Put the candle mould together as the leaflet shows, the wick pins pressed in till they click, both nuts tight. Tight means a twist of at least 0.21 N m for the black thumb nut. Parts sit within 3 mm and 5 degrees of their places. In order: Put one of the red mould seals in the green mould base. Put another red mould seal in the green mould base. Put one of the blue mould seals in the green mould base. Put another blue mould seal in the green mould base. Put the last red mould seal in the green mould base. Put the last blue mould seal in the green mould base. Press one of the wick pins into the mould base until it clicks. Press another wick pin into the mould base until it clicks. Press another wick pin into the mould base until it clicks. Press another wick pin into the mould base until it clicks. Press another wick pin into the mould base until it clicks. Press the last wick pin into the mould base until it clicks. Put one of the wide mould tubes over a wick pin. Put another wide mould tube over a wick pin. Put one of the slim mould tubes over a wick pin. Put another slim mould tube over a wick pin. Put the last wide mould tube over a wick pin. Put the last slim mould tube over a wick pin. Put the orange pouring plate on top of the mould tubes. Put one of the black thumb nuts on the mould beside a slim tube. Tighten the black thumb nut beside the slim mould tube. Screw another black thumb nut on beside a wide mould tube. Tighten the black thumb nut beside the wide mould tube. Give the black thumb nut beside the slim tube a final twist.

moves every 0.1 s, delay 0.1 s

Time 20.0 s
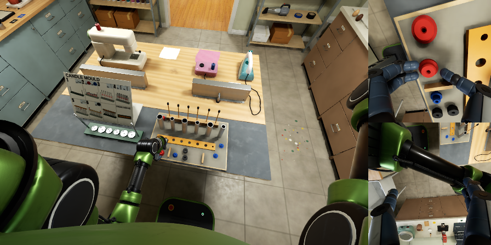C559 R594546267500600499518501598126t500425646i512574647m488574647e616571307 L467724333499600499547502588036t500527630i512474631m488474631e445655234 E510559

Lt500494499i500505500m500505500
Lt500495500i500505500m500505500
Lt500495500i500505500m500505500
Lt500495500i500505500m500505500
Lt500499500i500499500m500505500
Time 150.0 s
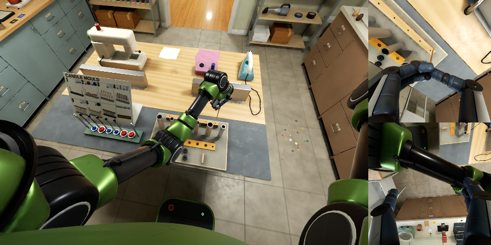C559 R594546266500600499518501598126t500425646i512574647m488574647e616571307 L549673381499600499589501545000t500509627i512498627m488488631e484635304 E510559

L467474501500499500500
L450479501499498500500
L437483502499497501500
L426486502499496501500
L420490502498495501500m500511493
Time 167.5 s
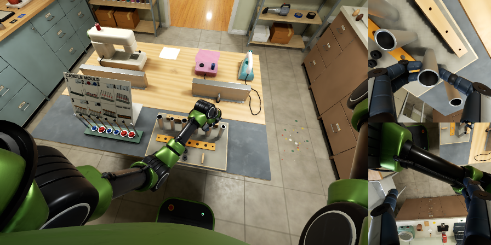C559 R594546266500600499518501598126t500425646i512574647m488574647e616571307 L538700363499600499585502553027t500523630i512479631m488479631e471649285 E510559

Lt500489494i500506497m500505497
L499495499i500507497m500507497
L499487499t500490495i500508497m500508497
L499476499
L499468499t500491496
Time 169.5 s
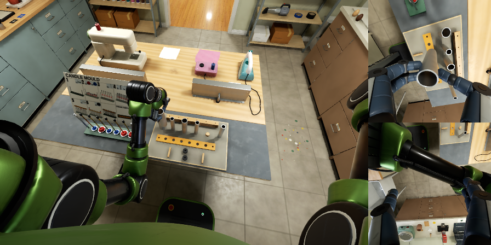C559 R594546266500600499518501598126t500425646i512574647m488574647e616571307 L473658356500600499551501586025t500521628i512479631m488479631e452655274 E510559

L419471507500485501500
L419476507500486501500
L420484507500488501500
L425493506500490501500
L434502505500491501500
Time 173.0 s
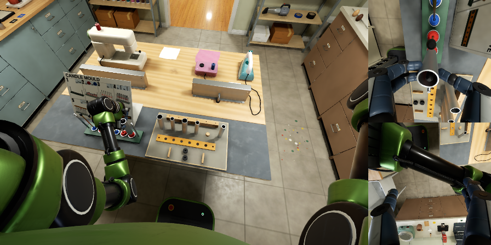C559 R594546266500600499518501598126t500425646i512574647m488574647e616571307 L419688361499600494523506597025t500521629i512479631m488479631e443656269 E510559

hold
hold
hold
L500504499
L500509499
L500512499
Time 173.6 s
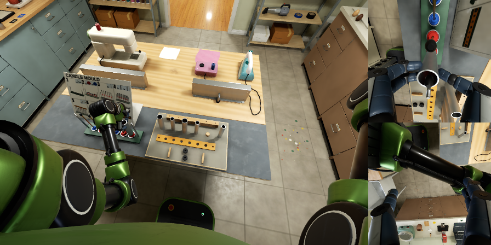C559 R594546266500600499518501598126t500425646i512574647m488574647e616571307 L419691361499600494523506597025t500521629i512479631m488479631e444656268 E510559

L499511500
L499508500
L499506499
Lt500492497i500509495m500509495
hold
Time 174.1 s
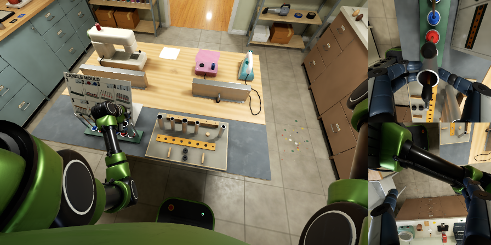C559 R594546266500600499518501598126t500425646i512574647m488574647e616571307 L419695361499600494523506597025t500521629i512479631m488479631e444656267 E510559

L500500499
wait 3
Lt500494498i500507497m500506497
Lt500498499i500502499m500502499
Lt500501500i500499500m500499500
Lt500502500i500498500m500498500
L499495499t500503500i500497500m500497500
L499489499t500504500i500496500m500496500
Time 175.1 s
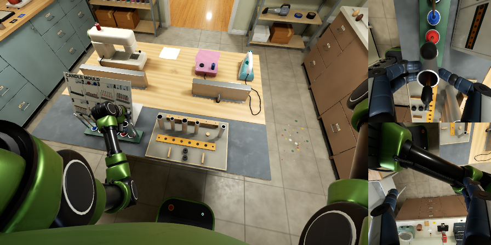C559 R594546266500600499518501598126t500425646i512574647m488574647e616571307 L419696361499600494523506597029t500523629i512478631m488478631e444656267 E510559

L499478499t500507500i500493500m500493500
L500470499
L500464499
L501462499
L507465500
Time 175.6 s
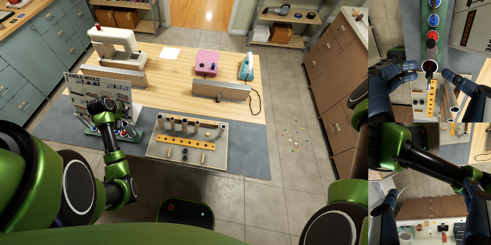C559 R594546266500600499518501598126t500425646i512574647m488574647e616571307 L419686361499600494523506597043t500531629i512471631m488471631e443656269 E510559

L516470500
L528476502499502500500
L539481503500505500500
L552488505500508500500
L561494505501510500500
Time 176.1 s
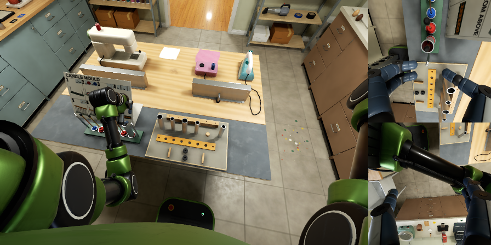C559 R594546266500600499518501598126t500425646i512574647m488574647e616571307 L429674362498600494526506596043t500531629i512470631m488471631e444655273 E510559

L570499506501512499500
L573502506501514499500
L576505507501517499500
L576506507501518499500
L576508507501519498500
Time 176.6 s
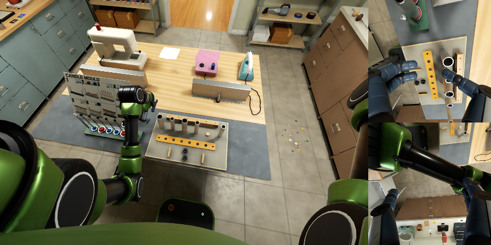C559 R594546266500600499518501598126t500425646i512574647m488574647e616571307 L459675365497600496545505589043t500531629i512470631m488470631e449655274 E510559

L576508507501519498500
L572512507502518498500
L567515506502517498500
L556519506501515498500
L545522504501512498500
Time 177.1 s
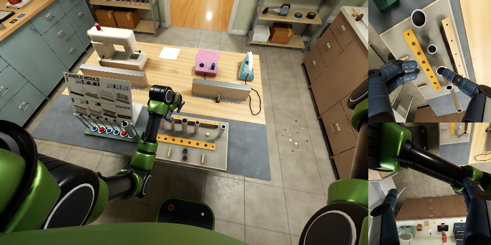C559 R594546266500600499518501598126t500425646i512574647m488574647e616571307 L490680368497600498567503575043t500531629i512470631m488470631e455654278 E510559

L530523503501509498500
L518522501501506499500
L508515501
hold
hold
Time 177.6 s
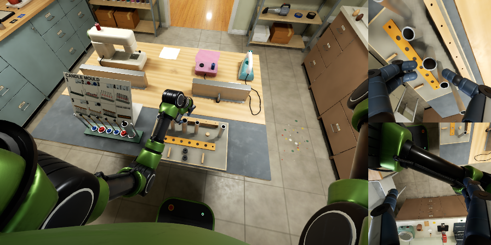C559 R594546266500600499518501598126t500425646i512574647m488574647e616571307 L501688370498600499574503567043t500531629i512470631m488470631e458653280 E510559

L499499499500500499500
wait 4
L498500499
hold
hold
hold
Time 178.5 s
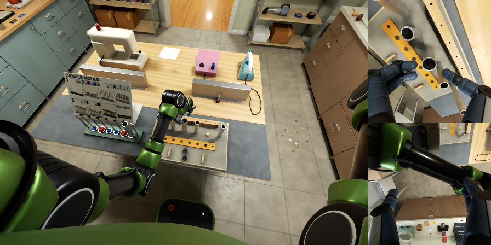C559 R594546266500600499518501598126t500425646i512574647m488574647e616571307 L501688370499600499574502567043t500531629i512470631m488470631e458653280 E510559

L499507499t500497500i500503500m500503500
L499516498t500497499i500502499m500502499
L499525498t500497500i500503500m500503500
L499528498501500500500t500497499i500503499m500503499
L499524498t500500501i500500501m500500501
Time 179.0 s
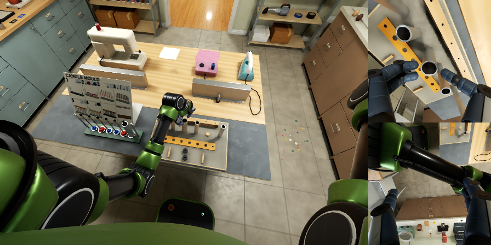C559 R594546266500600499518501598126t500425646i512574647m488574647e616571307 L501694370499600498574502567038t500528629i512473630m488473630e458653279 E510559

L499517499t500497499i500502499m500502499
L499510499t500497500i500503500m500503500
Lt500495500i500505500m500505500
L499502499t500496501
Lt500496501i500505501m500504501
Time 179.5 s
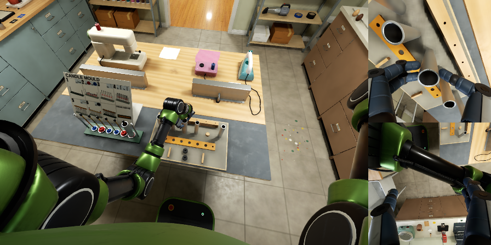C559 R594546266500600499518501598126t500425646i512574647m488574647e616571307 L501700369499600499574501567030t500524629i512477630m488477630e457654278 E510559

Lt500501500i500505500m500502500
Lt500498498i500502499
Lt500493496i500503498m500504498
Lt500489495i500505497m500506497
L499495499t500493497i500504498m500504498
L499487499i500505498m500505498
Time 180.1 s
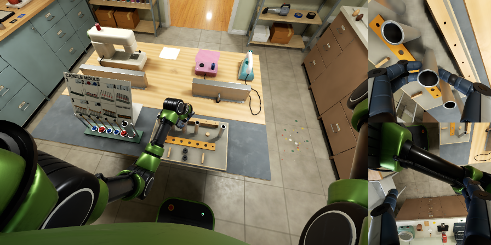C559 R594546266500600499518501598126t500425646i512574647m488574647e616571307 L501701369499600499574502567026t500521628i512478631m488479630e457654278 E510559

L499477499t500494498
L499469500
L495464497500499500500t500493497i500506497m500506497
L488463493500496500500t500492496i500507497m500507497
L477462487499493500500t500491496i500508497
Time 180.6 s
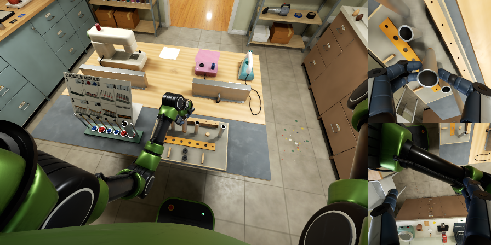C559 R594546266500600499518501598126t500425646i512574647m488574647e616571307 L501690369499600499574501567026t500521629i512478631m488479630e458654279 E510559

L466461481499490501500
L453460479499487501500
L441460480499485501500m500508497
L433461485499483501500
L428464490498482501500
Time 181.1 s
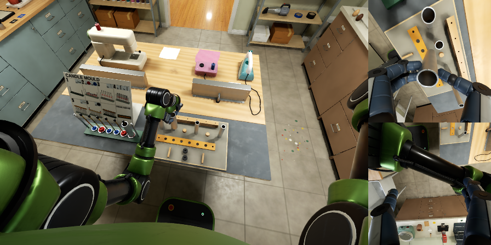C559 R594546266500600499518501598126t500425646i512574647m488574647e616571307 L484673362499600499562502579025t500521628i512478631m488478630e454655274 E510559

L425465496498482501500
L424466499498482501500
L424466502498483501500
L424466503499483501500
L424467504499484501500
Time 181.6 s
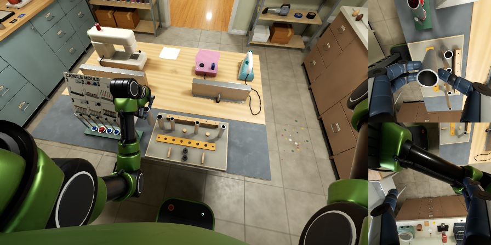C559 R594546266500600499518501598126t500425646i512574647m488574647e616571307 L456660361499600496541504591025t500521628i512478631m488479631e448655277 E510559

L424469504499486501500
L426474504499488501500
L429480504499490501500
L436489503499491501500
L444499501499493501500t500493497i500508495m500508496
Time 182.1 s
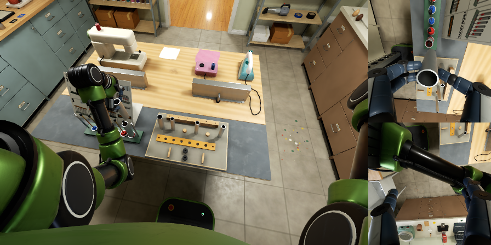C559 R594546266500600499518501598126t500425646i512574647m488574647e616571307 L425648363500600495522505597025t500521628i512478631m488479631e439651288 E510559

L456508500500495501500
L469515499500496501500
L482515499
hold
hold
